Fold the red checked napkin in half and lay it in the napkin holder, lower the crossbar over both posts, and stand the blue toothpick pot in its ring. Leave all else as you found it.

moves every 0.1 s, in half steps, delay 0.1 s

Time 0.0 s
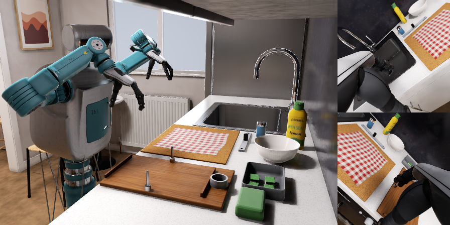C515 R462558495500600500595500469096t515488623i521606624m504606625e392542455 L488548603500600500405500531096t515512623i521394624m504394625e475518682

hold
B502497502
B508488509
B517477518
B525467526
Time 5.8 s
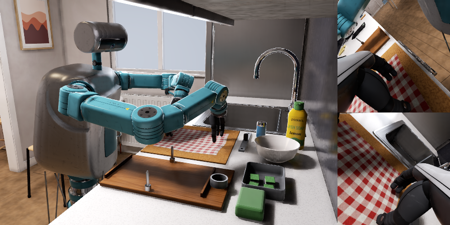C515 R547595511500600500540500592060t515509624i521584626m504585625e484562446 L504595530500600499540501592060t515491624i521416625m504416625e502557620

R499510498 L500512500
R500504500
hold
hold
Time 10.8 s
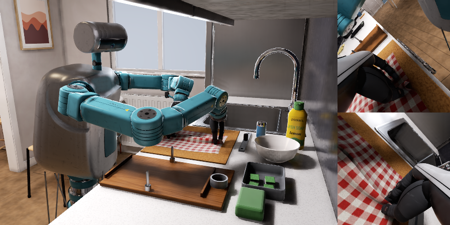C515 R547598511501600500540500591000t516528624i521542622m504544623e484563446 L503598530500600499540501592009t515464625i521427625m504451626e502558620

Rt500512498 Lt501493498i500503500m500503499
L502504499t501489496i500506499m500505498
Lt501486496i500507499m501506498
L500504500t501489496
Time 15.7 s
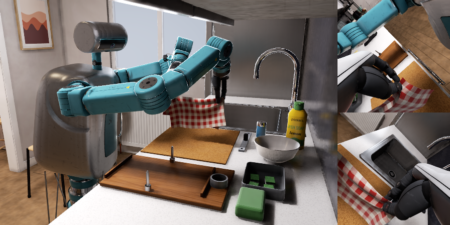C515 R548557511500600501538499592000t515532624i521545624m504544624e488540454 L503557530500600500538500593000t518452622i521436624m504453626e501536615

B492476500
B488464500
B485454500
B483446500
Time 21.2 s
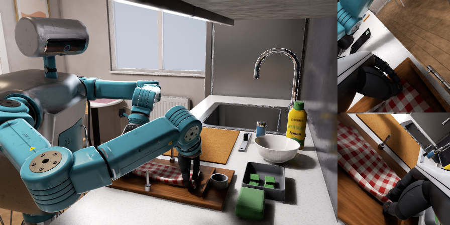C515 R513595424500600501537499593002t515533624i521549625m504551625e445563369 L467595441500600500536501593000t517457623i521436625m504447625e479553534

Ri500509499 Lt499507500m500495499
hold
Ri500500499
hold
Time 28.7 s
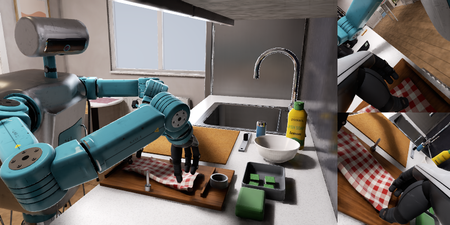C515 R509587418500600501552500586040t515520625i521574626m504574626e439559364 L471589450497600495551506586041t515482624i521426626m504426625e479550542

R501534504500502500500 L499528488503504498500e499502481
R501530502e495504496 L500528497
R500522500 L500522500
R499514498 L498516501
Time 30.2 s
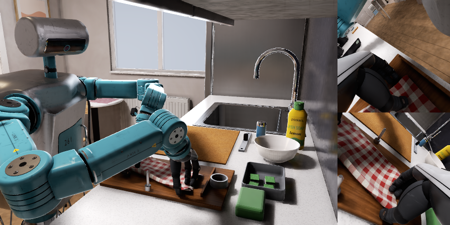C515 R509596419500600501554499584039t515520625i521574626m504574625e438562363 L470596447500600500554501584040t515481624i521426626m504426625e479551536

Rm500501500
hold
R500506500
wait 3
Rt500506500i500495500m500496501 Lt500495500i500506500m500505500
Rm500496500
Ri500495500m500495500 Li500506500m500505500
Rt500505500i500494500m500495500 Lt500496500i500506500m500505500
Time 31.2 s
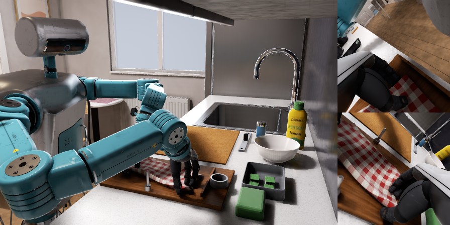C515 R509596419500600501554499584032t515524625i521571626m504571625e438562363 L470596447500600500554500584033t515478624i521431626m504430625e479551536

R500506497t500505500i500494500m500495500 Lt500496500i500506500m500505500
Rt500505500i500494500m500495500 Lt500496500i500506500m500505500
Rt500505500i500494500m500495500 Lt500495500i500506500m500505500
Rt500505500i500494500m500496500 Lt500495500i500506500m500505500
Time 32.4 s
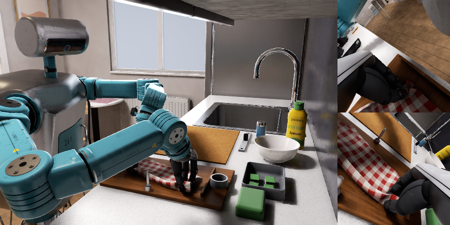C515 R509596419500600501554499584001t515538625i521554626m505555626e438562363 L470596447500600500554501584003t515467626i521451625m504446626e479551536

Rt500508499i500494498m500495500 Lt501493498m501503498
Rt500504499m500495500 Lt501489497i499505498m501504498
Rt500508498m500498499 Lt501485496i499508497m500504498
Rt501512496i499493498m500497498 Lt501484496m500505498
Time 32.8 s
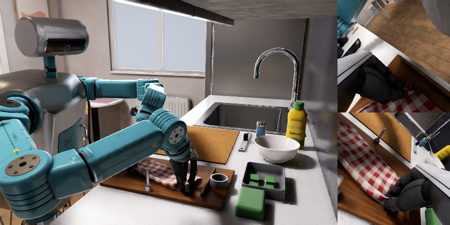C515 R509595419500600501554499584000t515538626i522551626m504552626e438562363 L470596447500600499554501584000t515465625i521451625m504449626e479551536

R499506498t501516495i498491497m500496498 Li499509496
Rm500496498 Lt501485495
hold
R502506499
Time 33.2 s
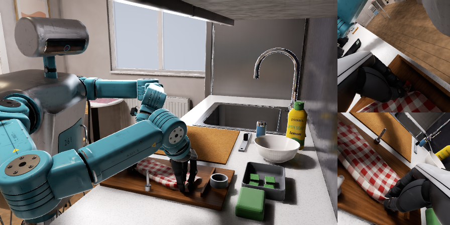C515 R509596419500600501554499584000t514538626i521551626m504552625e438562363 L470596447499600499554501584000t515464625i522451625m504449626e479551536

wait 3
R502504499
L503502500
R502502499 L503500500
R502498499 L501496502
R502488503 L500486503
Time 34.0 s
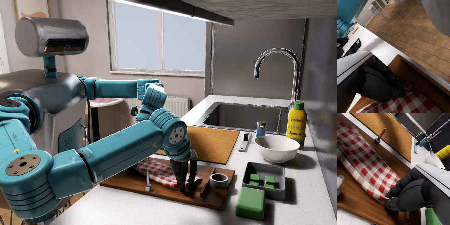C515 R509595419500600501554500584000t514538626i521551626m504551625e438562363 L470595447499600500554501584000t515464625i522451625m504449626e479551536

R505476507500498500500 L501474504500498500500
R505462511500496500500 L502462506500496500500
R508450514500496500500 L504452509500496500500
R508446519500496500500 L504448512500496500500
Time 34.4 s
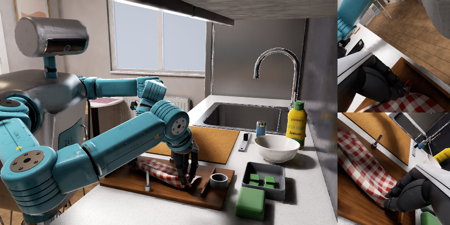C515 R510588421500600501552500585000t514539626i521551626m504551625e441560365 L471588448500600499552501585000t515464625i522451625m504450626e479548538

R512446524500494500500 L506446515500494500500
R516450533500492500500 L507448520500492500500e498466521
R520450542500492500500 L508450526500492500500e497464527
R523452550500492500500 L510452532500492500500
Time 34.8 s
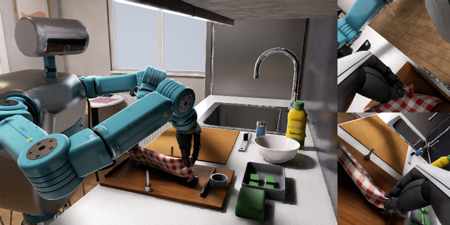C515 R513577428500600501548499588000t514539626i521551626m504551625e448555370 L472577452500600499548501588000t514464625i522451625m504450626e479541542

R524452552499490498500 L511452534501490502500
R525452553499490498500 L513452532501490502500
R524452552500490500500 L513452532500490500500
R525456549500490500500 L510454532500490500500
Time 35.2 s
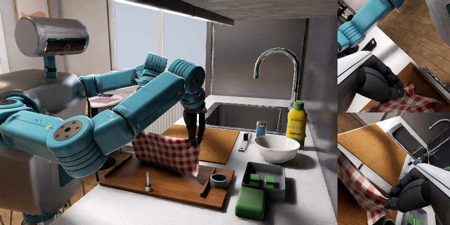C515 R518567438500600500541500591000t514539626i521551626m504551625e457549381 L475567459500600499542501591000t514464625i522451625m504450626e478536549

R523458547500492500500 L509456530500490500500
R518468536499494498500 L508468521
R511478522499496498500 L505478514500496500500
R504490509
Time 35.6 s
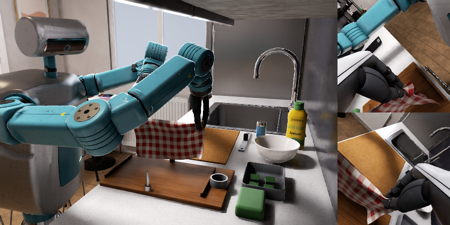C515 R522560446500600500537500593000t514539626i521551626m504551625e461545389 L476560464500600499537501593000t514464625i522451625m504450626e477533552

L501498502
L500500500
hold
hold
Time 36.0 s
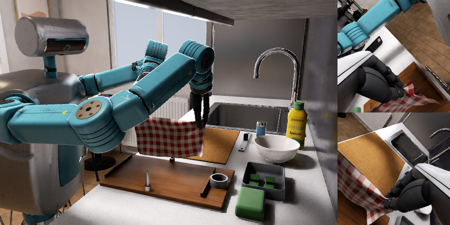C515 R522560447500600500537500593000t514539626i521551626m504551625e462544391 L477559464500600499537501593000t514464625i522451625m504450626e477533553

hold
hold
hold
hold
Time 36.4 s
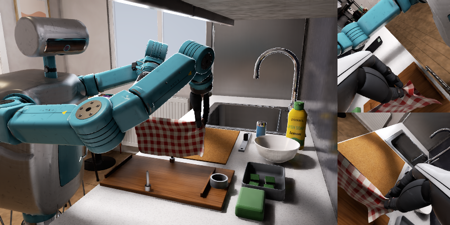C515 R522560447500600500537500593000t514539626i521551626m504551625e462544390 L477559464500600499537501593000t514464625i522451625m504450626e477533553

hold
hold
hold
hold
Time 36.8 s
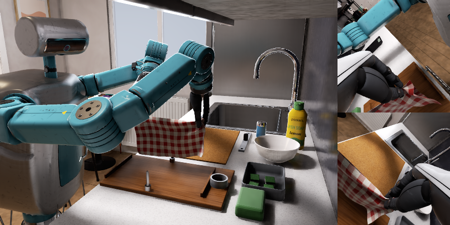C515 R522560447500600500537500593000t514539626i521551626m504551625e462544390 L477559464500600499537501593000t514464625i522451625m504450626e477533553

hold
hold
hold
hold
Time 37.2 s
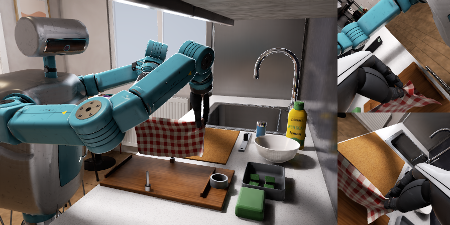C515 R522560447500600500537500593000t514539626i521551626m504551625e462544390 L477559464500600499537501593000t514464625i522451625m504450626e477533553

hold
R501502502500496500500 L500502500500498500500
R503504505500490500500 L500504500502496499500
R501506509500482500500 L497506500502494499500
R501508512500476500500 L496506498500492500500
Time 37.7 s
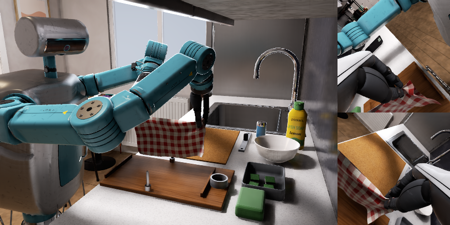C515 R522560447500600500534500594000t514539626i521551626m504551625e463544391 L477560464500600500535500593000t514464625i522451625m504450626e477533553

R502510513500472500500 L494506499498490501500
R502510513502470499500 L494508499500490500500e497492510
R500510514502470499500e511492529 L497508500500490500500e500490510
R502512513500470500500 L496508498500490500500
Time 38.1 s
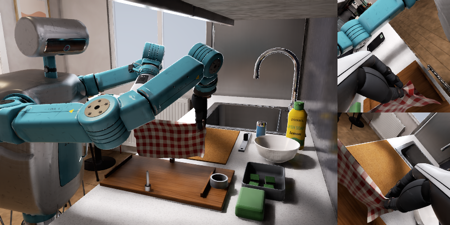C515 R523562450500600501515499599000t514539626i521551626m504551625e465544397 L476561464500600500529500596000t514464625i522451625m504450626e476532554

R502510513500470500500 L496508498500490500500
R500510514500472500500 L494508499500492500500
R501506509500480500500 L497506500500494500500
R502504506500488500500 L497504500500496500500
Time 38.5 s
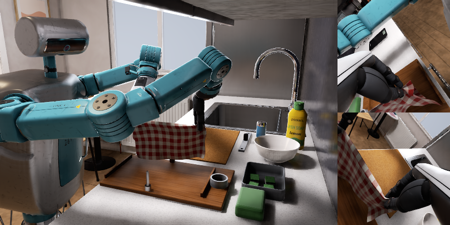C515 R523564453500600501494499600000t514539626i521551626m504551625e467542404 L475563464500600500523500597000t514464625i522451625m504450626e476531556

R501502502500494500500
L499500498500498500500
R500500500
hold
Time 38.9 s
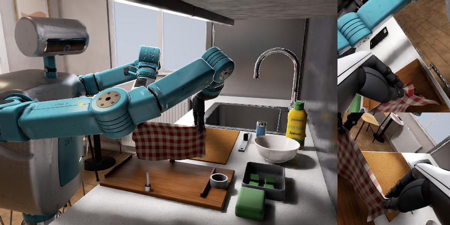C515 R523565453500600501488499599000t514539626i521551626m504551625e468542407 L475563463500600500521500598000t514464625i522451625m504450626e476531556

hold
hold
hold
R499504496 L499504498
R497508492499498498500 L497510495
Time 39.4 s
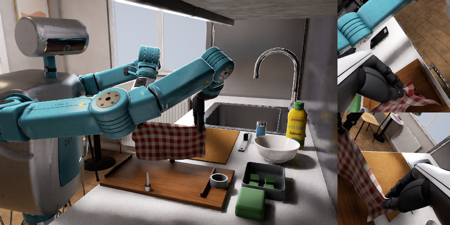C515 R523565453500600501488499599000t514539626i521551626m504551625e468542407 L475563463500600500520500598000t514464625i522451625m504450626e476531556

R496514488 L494518487
R494520485498496501500 L491522484
R493522483498496501500 L492524481
R496522483 L494526485
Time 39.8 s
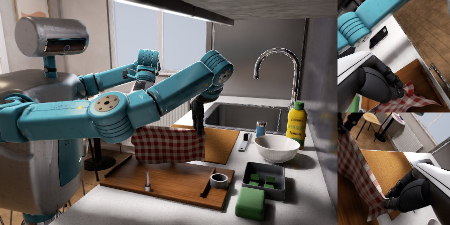C515 R522567451500600500486500599000t514539626i521551626m504551625e467544404 L474567461500600500520500598000t514464625i522451625m504450626e476532554

R503520483 L502526489500502500500
R509518481500504500500 L509526491498506501500
R515516482500506500500 L517524496498508501500
R517516483500508500500 L519522499500508500500
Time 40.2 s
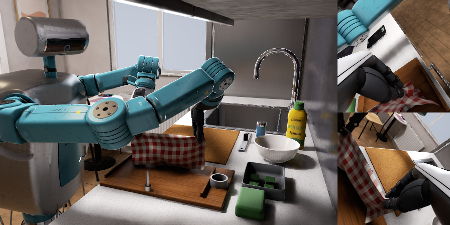C515 R522572448500600500486500599000t514539626i521551626m504551625e467547402 L474572459500600500522500597000t514464625i522451625m504450626e477535552

R516512489500506500500 L516518501500506500500
R511508492499506498500 L512512499500504500500
L504506499
Rt502515495 L500502500500502500500
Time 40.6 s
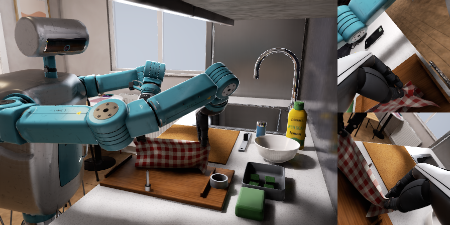C515 R525574445500600500491500600000t514539626i521551626m504552625e467547402 L478576458500600499527501596000t514464625i522451625m504449626e478539551

hold
hold
hold
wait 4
R498502494 L499504498500502500500
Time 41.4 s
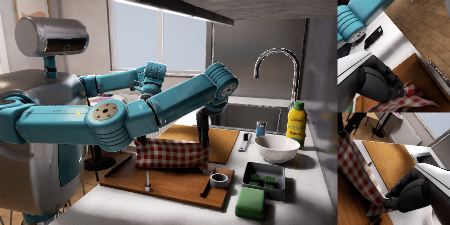C515 R525574445500600500492500600000t514539626i521551626m504552625e467547401 L478576458500600499527501596000t514464625i522451625m504449626e478539551

R495504489 L498508497500504500500
R492510481501500502500 L495512493500506500500
R488512476 L493514490500508500500e501504492
R486512473501502502500 L491518487500510500500e501500484
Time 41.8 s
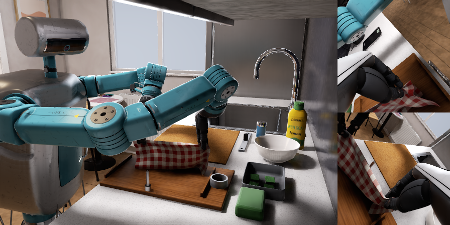C515 R524576442500600500492500600000t514539626i521551626m504552625e466549399 L477578457500600499531501595000t514464625i522451625m504450626e478540550

R487512470 L491518487502510499500e501506484
R484510470500504500500 L491516487502508499500
R484510470500506500500 L490514485500508500500
R485508469500506500500 L490514485500508500500
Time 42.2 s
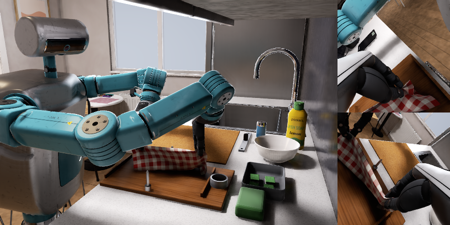C515 R521578436500600500495500600000t514539626i521551626m504552625e463552392 L476581455500600500537500593000t514464625i522451625m504450626e479541547

R485508472500504500500 L490514485500508500500
R489506478500504500500 L492510489500506500500
R491504484 L494508492500506500500
Re494496487
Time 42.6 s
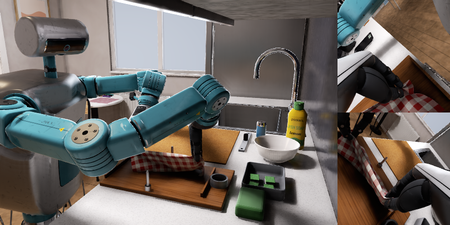C515 R518580431500600500498500600000t514539626i521551626m504552625e459555385 L474584452501600500542500591000t514464625i522451625m504450626e479544543

R498500497
hold
hold
hold
hold
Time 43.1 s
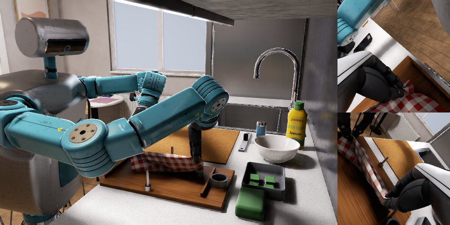C515 R518580430500600500498500600000t514539626i521551626m504552625e459554384 L474584451501600500543500590000t514464625i522451625m504450626e479544542

hold
R499502496500502500500 L498504497
R496506491500504500500 L495508493
R492512481502508499500 L492514486500502503500
R487516475502510499500 L491520480
R488522472500512500500 L488524476
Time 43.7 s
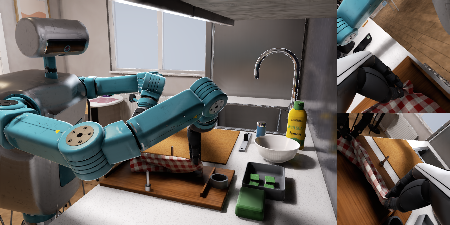C515 R517581429500600500501500600000t514539626i521551626m504552625e457555382 L473585450500600500543500590000t514464625i522451625m504450626e479545541

R488528476500514500500 L489524478500502500500
R492534481501518502500 L490524482
R493536483501520502500 L491524484e498506487
R494536487500522500500 L492524489e499504491
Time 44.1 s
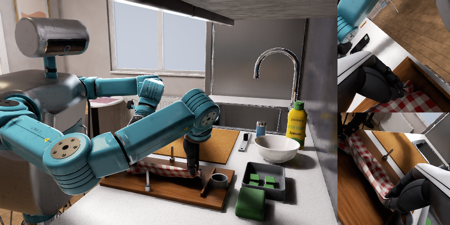C515 R515587424500600501512499599000t514539626i521551626m504552625e452559375 L471590445499600500544501590000t514464625i522451625m504450626e479548537

R494536492500524500500 L494520492
R497530495500520500500 L497516495
R499518496500514500500 L499510496
R499508498
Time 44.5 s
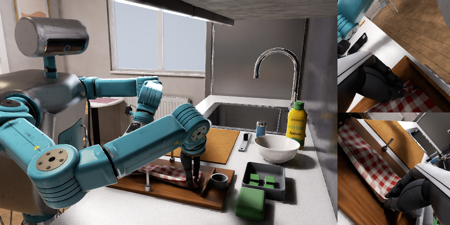C515 R514594422500600501528499596000t514539626i521551626m504552625e447563371 L470594443499600500544501590000t514464625i522451625m504450626e479549535

hold
hold
Lt502486496
Rt502509496i500496498m500500499 Lt502491497i499504499m500500499
Rt501498498i501508501m500507500 Lt501500499i500493501m500492500
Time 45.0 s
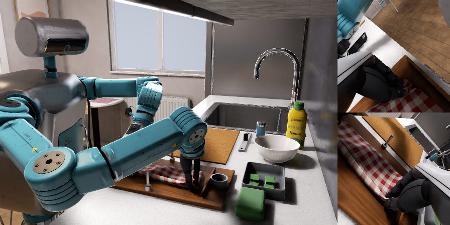C515 R513595422500600501530499595000t514539626i521551626m504552625e446564370 L469595443499600499544501590000t514464625i522451625m504450626e479549535

Rt501491499i500512500m500512500 Lt501506499i500485501m500487499
Rt501491499i500516500m500512500 Lt501508500i500487500m500487500
Ri500511498m500507500 Li500489499m500492500
Ri500506499 Li500496499
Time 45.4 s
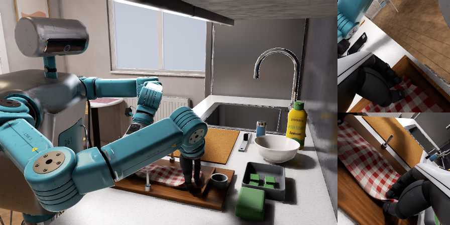C515 R513595421500600501530499595018t515530624i521563625m504564625e446564370 L469595443499600499544501590018t515470624i521437625m504436625e479549535

Ri500501500 Lt500501500i500498500
hold
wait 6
R498500494 L497500495
R495500486 L494500487
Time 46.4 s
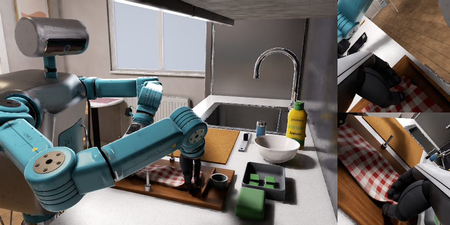C515 R513595421500600501530499595020t515529624i521564625m504564625e446564370 L469595443499600499544501590020t515471624i521435625m504435625e479549535

R491496477 L491498477
R488492472 L489492471
R488482472499500498500 L489482471
R490472475 L490472475
